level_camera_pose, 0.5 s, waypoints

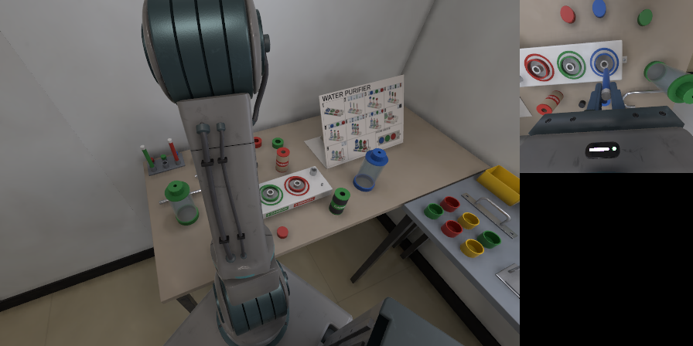R -73 563 488, 0 100 -1, -92 -1 -39, 14. Base. Head -52 49. Camera 1609, 0 75 66, 100 0 0
R482641372500600499408499461014 B500500500 E500500

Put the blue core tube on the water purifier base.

R484645371500600499407500462000
